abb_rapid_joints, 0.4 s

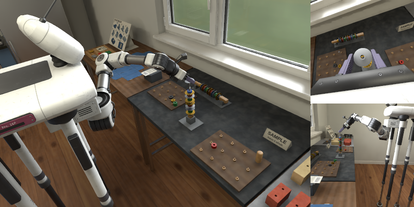R joints -69 107 67 128 104 77 -67, 735 6 306, 71 2 -71, 2 -100 -1, 52. Torso joints 680. Base. Camera 167 -838 902, 31 75 -58, 88 -47 -13
MoveAbsJ [-69.3,107.1,67.5,127.9,103.7,77.2,-66.9], vmax, fine, tool0;
g_MoveTo 51.8;
Set_torso [679.9];
Set_base [0.0,0.0,0.0];

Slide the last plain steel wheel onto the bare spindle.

MoveAbsJ [-69.3,105.0,72.1,130.6,108.8,75.6,-69.3], vmax, fine, tool0;
g_MoveTo 48.1;
Set_base [0.0,-0.2,0.0];
